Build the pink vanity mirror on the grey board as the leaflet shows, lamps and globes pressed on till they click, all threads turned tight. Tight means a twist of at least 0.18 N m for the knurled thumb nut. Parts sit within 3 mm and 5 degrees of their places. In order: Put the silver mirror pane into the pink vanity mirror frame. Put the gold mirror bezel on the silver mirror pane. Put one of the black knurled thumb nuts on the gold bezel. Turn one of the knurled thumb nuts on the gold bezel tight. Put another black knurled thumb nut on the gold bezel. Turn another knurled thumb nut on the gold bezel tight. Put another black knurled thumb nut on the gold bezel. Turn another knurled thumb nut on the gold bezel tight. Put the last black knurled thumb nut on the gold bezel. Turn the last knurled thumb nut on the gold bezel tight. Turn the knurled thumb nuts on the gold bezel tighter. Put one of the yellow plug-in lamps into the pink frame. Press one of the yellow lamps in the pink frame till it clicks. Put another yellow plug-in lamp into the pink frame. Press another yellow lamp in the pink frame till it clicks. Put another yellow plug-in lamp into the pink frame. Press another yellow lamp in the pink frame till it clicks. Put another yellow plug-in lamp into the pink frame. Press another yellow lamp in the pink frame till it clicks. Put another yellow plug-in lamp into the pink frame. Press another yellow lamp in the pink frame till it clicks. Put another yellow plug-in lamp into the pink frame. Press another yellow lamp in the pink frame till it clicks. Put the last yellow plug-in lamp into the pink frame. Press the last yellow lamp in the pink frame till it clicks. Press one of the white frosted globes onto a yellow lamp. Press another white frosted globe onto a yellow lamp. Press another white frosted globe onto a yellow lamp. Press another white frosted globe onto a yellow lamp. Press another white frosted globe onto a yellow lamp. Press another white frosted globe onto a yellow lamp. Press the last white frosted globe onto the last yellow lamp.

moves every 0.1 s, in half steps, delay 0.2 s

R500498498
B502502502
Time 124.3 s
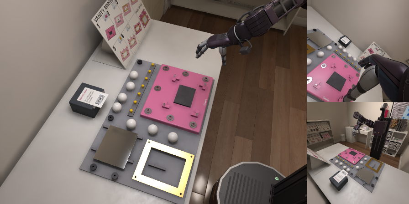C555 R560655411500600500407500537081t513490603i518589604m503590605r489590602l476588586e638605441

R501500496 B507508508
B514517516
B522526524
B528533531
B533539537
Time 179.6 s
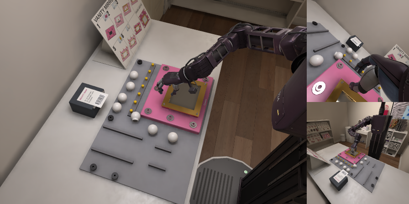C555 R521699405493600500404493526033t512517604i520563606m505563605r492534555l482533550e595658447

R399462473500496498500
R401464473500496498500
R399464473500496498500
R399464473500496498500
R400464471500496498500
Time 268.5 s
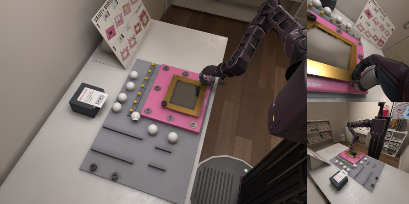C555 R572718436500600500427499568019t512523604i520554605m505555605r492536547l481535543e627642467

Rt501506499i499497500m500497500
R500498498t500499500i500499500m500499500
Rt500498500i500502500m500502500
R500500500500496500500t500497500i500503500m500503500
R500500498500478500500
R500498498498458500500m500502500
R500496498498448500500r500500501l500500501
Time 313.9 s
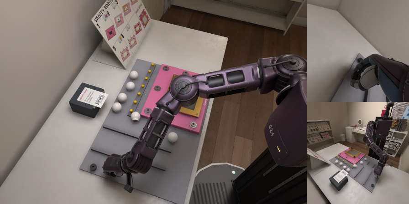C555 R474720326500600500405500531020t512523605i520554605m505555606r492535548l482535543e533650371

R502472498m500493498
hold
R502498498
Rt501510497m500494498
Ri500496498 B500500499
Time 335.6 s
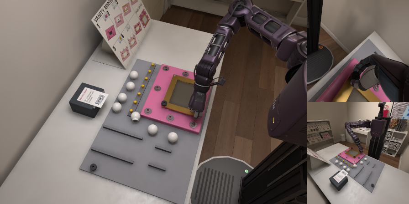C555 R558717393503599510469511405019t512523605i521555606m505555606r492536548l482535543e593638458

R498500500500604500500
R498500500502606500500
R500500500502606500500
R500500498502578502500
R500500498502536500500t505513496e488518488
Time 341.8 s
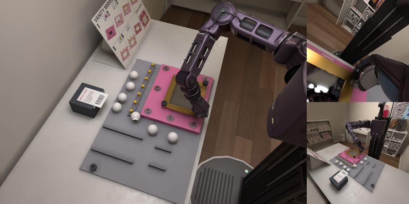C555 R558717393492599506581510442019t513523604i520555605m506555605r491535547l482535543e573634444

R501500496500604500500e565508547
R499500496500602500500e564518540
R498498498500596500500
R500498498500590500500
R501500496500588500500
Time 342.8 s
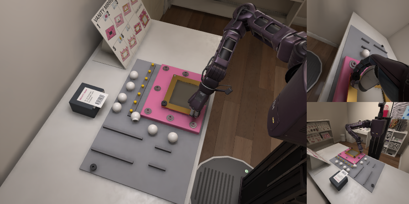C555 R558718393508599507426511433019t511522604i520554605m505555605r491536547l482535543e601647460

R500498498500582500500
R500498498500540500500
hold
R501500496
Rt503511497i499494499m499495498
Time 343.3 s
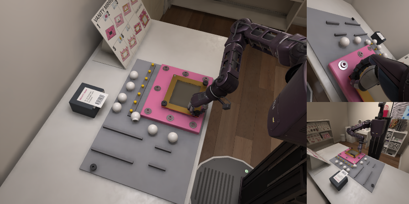C555 R558717393510599499401510502020t513523604i520555605m506555606r492536547l482535543e601660456

Rt502505499i499497499m500497499
R501498496t500499500i500501500m500501500
Rt500498500i500503500m501503500
Rt500496500i500504500m500504500
R500500498502472500500
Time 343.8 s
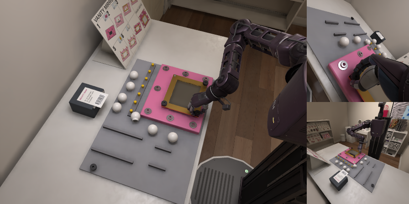C555 R558717393510599499401510502022t512522605i520556606m505556606r492536547l482535543e601660456

R500502498502430498500t500498500m500502500
R500502498500404498500i500501500r500500502l500499502e511440527
R500500498498394500500r500498505l500499504
R500498498498394500500r500499503l501498504
R500498498498398500500r500498505l500500502e454422496
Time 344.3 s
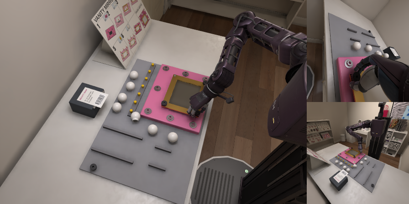C555 R558718393510599505413511453029t512519604i520559606m506560606r492536548l482534544e602653459

R498498498500406500500r500499504l501499502
R498498500500412500500
R498498500500416500500l501499502e464482483
R500498498500410500500r500500501
R502500498500400500500r500500501l500500501
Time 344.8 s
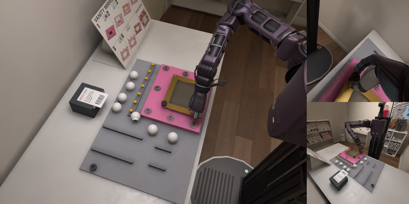C555 R558718393502599511481511403029t512519605i520560606m506560606r492534554l482532548e591635457

R501500496500392500500
R501498496500392498500
R502498498500392498500l500501501e445506455
R502500500500394500500e440490448
R502500500500394500500
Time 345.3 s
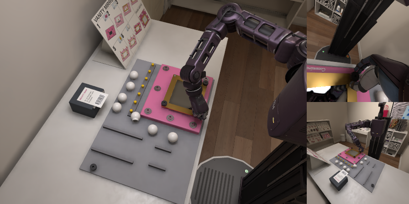C555 R558717392493599507567510426029t512519605i520560606m506560606r492534555l482532549e580639450

R500500498502392500500e444478441
R500500498502394502500e443458434
R500500500502392502500e446446429
R500498502502392500500e456452431
R500498500502394500500
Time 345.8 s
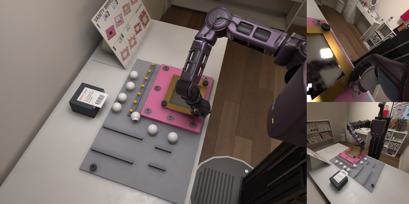C555 R558718392490599498598511514029t512519605i520560606m506560606r492534555l482533550e566634435

R502500500502394500500
R500498500500398500500e483482460
R500498498500428500500
R501498496500470500500
hold
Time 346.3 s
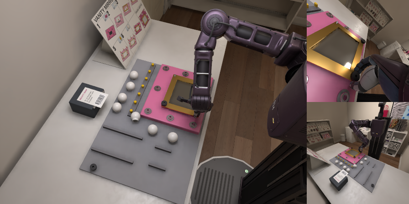C555 R558717393495599491546510588029t512519605i520560606m506560606r492534555l482533550e558626421

Rt500504500i500495500m500495500
R500500498t500505500i500494500m500494500
Rt500505500i500494500m500494500
Rt500505500i500499499m500499499
Rt500502499i499497499m500497498
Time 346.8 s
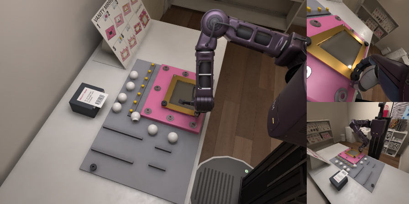C555 R558717393496599490541510591022t512522605i520557606m506557606r492534555l482533550e557625420

Rt501507498i499494498m500495498r500500499l500500499
Rt501511497i499491498m499492498r500500497l500500498
Rt501511497l501500498
Rl501500498
Rt501511497r500500498l501500498
R501498496r500500498
Rr500500498l500500498
R501498496500502500500
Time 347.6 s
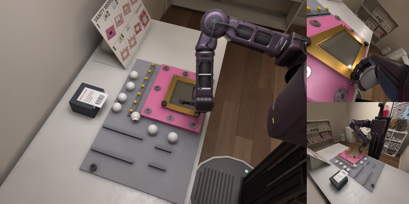C555 R558717393496599490541510591019t513523604i520555606m505555606r492534552l483533547e557625420

R501500496500534500500r500500498l500500498
R501500496500576500500
R501500496500602500500e517520538
R501500496500610500500r500501498l500501498
R501500496500610500500
R501500496500606500500
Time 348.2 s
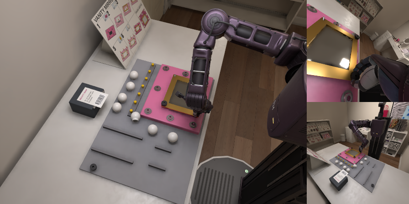C555 R558718393492599493577510563019t512524604i521555606m505555606r492534549l482533545e559628425

R501500494500606500500e532506549
R501500494500606500500r499501499l500501500e544514557
R501498496500606500500
R501500496500606502500
R499500496500606500500e562516558
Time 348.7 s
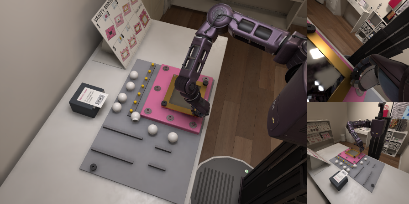C555 R558718393490599503595510470019t513523604i521555606m505554606r492535547l482534543e568632438

R499498496500608500500
R500500498500606500500e564508549
R500500498500606500500e563512542
R500498498500600500500e561518536
R500498498500592500500
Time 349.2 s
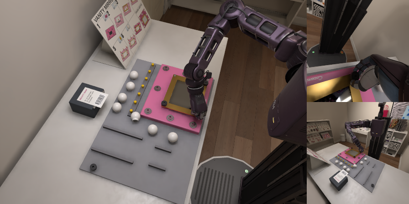C555 R558718393496599510538510408019t512523604i521555605m505554605r491535547l482535543e584635452

R500500498500590500500
R501500496500594500500
R500500498500598500500
R500500498500604500500
R500500498502608500500
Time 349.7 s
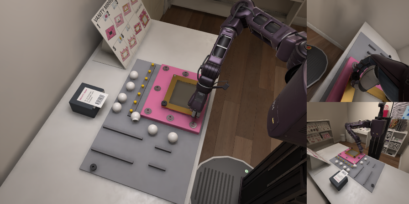C555 R558718393506599509446511416019t511522604i520554605m505554605r491535547l482535543e597642460

R500500500502610500500t504513497m501495498r500501500
R500500500502598500500
R500500498502560502500
R501500496502522500500e490510490
hold
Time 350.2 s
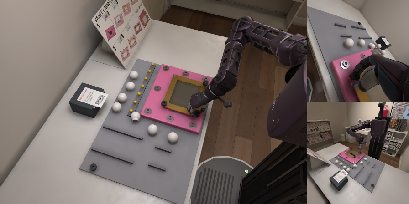C555 R558718393511599500401511494019t510523604i520554605m505554606r491536547l482535543e602660456

Rt505512497i498494498
Rt504509498i499496499m500496499
R500498498t501503500i500499500m500499500
Rt500499500i500501500m500501500
Rt500497500i500503500m500503500
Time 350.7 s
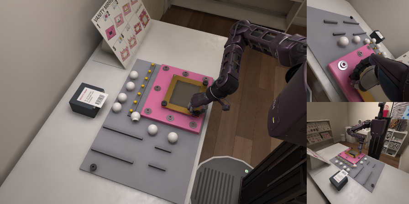C555 R558718393510599499401510504019t511523604i520554605m506555606r491536547l482535543e601661455

R501500496500490500500t500495500i500506500m500506500
R501502496500454500500t501495500i500506500m500506500r500500503l500500502
R500502498500416498500t502498500i500504500m500503499r500499504l500498504
R502500500500398500500r500498506l500499503e508436524
R500498498500392500500l501498504
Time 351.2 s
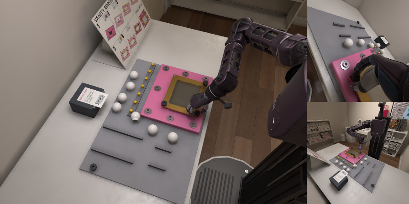C555 R558718392510599502402510482031t511517605i520560606m506561606r491536549l482535544e602659457

R500498498500396500500i500499500r500500503l501499503
R499500496498402500500r500500502
R498500498498408500500e435426480
R498498502500414500500l500500501e443446477
R498498502502414500500r500500501e465492481
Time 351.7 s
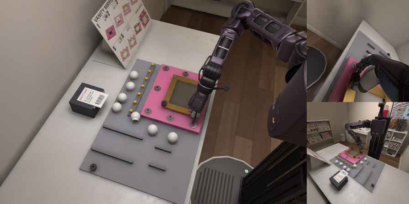C555 R558718392505599509456510411031t512517604i520560606m506561605r491534554l482533549e597642459

R502500498500404500500
R503500496498398500500
R501498496500394500500
R501500496500394500500
R500500498502394500500e442496453
